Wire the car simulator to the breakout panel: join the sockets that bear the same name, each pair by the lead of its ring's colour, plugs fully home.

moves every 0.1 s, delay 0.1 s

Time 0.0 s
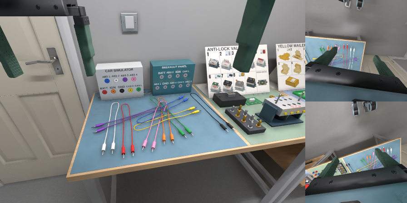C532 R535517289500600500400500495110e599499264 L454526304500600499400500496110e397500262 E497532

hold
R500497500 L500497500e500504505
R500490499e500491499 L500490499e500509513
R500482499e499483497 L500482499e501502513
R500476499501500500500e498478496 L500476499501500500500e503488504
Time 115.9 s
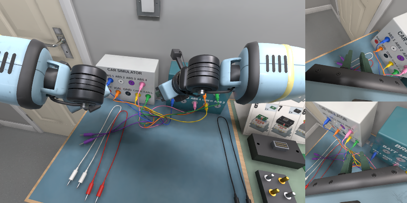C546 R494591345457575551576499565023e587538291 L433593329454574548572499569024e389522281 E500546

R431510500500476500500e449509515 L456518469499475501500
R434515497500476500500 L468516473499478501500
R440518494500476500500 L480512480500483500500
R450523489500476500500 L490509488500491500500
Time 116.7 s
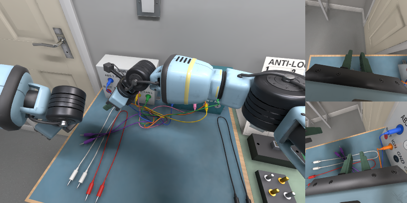C546 R450604339435574514521500598023e555554296 L414603315439574527540500592024e382528278 E500546

R498507498500498500500
hold
hold
hold
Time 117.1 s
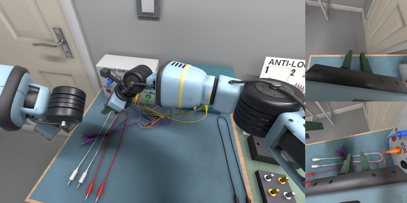C546 R448608338434574510515500599023e552557295 L414603315439574527540500592024e382528278 E500546

B500498505
B498492519
B497485537
B496480551
B496478556
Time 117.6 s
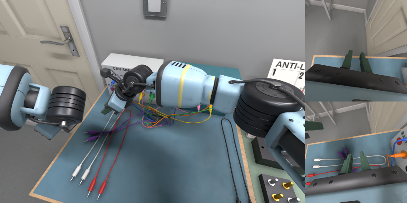C546 R448608338434574510515500599023e553557295 L414603315439574527540500592024e382528278 E500546

B496480551
B497485538
B498493518
hold
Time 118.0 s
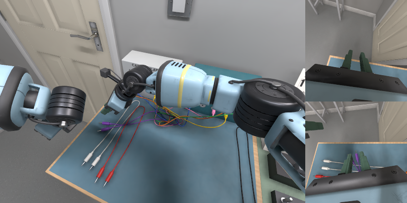C546 R448607338434574510516500599023e552557296 L414602315439574527540500591024e381528279 E500546

hold
hold
hold
hold
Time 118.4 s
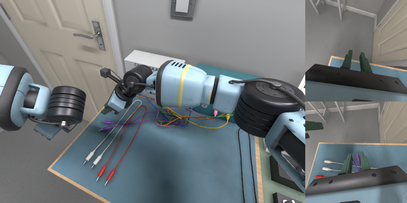C546 R448608338434574510516500599023e552557295 L414603315439574527540500592024e382528278 E500546

hold
R500501500
hold
hold
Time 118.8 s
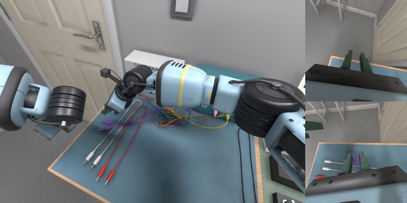C546 R448608338434574510516500599023e552557295 L414603315439574527540500592024e382528278 E500546

R502500500
R503500500
R506501500
R508503500
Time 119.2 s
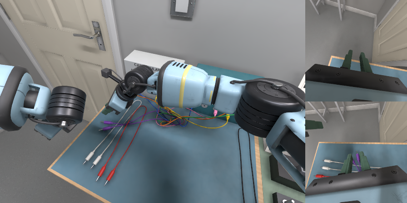C546 R449608338434574510516500599023e553557295 L414603315439574527540500592024e382528278 E500546

R509509500
R508516500
R507522500500501500500
R505523500
